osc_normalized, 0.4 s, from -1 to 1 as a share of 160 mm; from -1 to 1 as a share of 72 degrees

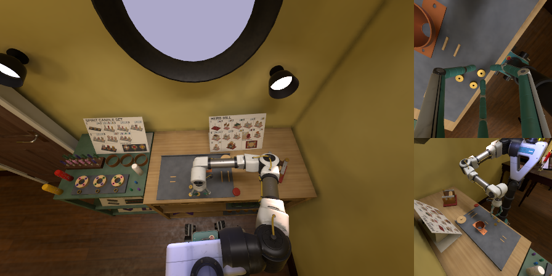R 348 8 66, 0 -1 -100, -100 2 0, 40, tips 0 -26 199, 23 13 199, -23 13 200. Base. Camera 46 -11 1186, 54 -4 -84, -8 -100 0

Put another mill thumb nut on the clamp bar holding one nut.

[-0.008, 0.038, -0.090, -0.003, -0.004, 0.007, 0.55, 0.000, 0.000, 0.000, 0.000, 0.000, 0.000, 0.000, 0.000, 0.000, 0.000, 0.000, 0.000]
